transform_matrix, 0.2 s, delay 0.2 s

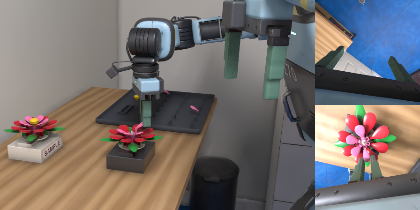R 474 -61 115, -1 1 -100, 23 -97 -2, 16. L 321 345 331, 1 0 -100, -25 97 0, 110. Base. Camera 475 902 470, -3 -95 -31, -100 3 2
right matrix: 0.973 0.230 -0.014 0.474 0.230 -0.973 0.012 -0.061 -0.011 -0.015 -1.000 0.115; gripper: 0.016
left matrix: -0.969 -0.248 0.008 0.321 -0.248 0.969 0.003 0.345 -0.009 0.001 -1.000 0.331; gripper: 0.110
base: 0.000 0.000 0.000

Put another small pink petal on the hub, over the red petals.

right matrix: 0.973 0.229 -0.013 0.474 0.229 -0.973 0.013 -0.061 -0.010 -0.015 -1.000 0.103; gripper: 0.013
left matrix: -0.969 -0.249 0.008 0.321 -0.248 0.969 0.003 0.345 -0.009 0.001 -1.000 0.331
